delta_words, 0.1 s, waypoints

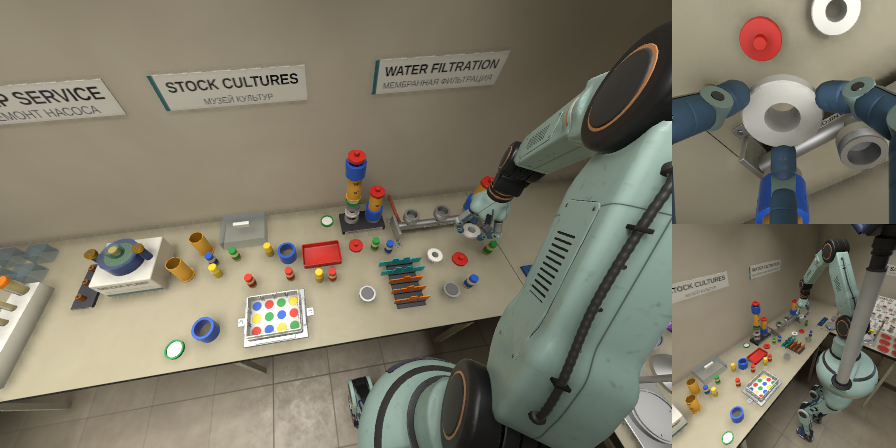R 403 608 418, 0 100 0, -53 0 85, 45, tips 0 -32 146, 26 15 146, -26 15 146. Base. Head -9 54. Camera 769, 0 81 58, 100 0 0

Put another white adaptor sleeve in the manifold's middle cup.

R left 20 up 20 away 40 ccw 6 close 15t500507498i491495497m509495497 B500500500
